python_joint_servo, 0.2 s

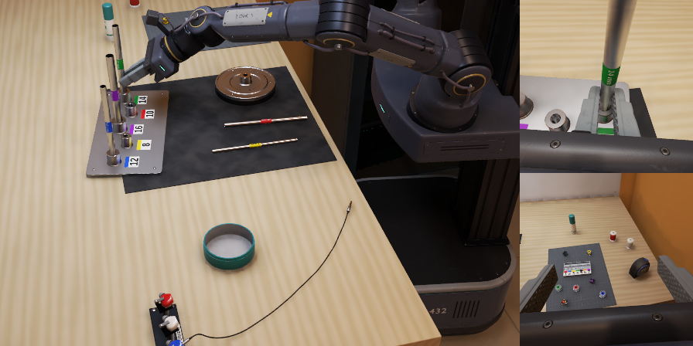R joints 35 -45 17 121 26 34 136, 356 -293 330, 91 -6 -40, -1 -99 12, 110. L joints 7 57 31 68 -100 32 -114, 777 121 63, 83 -5 -56, -5 -100 0, 13. Torso joints 371. Camera 599 1550 945, -6 -77 -63, -100 8 0
right.servo_j([0.616, -0.783, 0.289, 2.106, 0.461, 0.602, 2.370])
right.gripper.move(0.110)
left.servo_j([0.114, 0.995, 0.545, 1.181, -1.747, 0.555, -1.998])
left.gripper.move(0.013)
torso.move(0.371)

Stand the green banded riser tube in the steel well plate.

left.servo_j([0.116, 1.002, 0.537, 1.185, -1.765, 0.547, -1.978])
left.gripper.move(0.000)
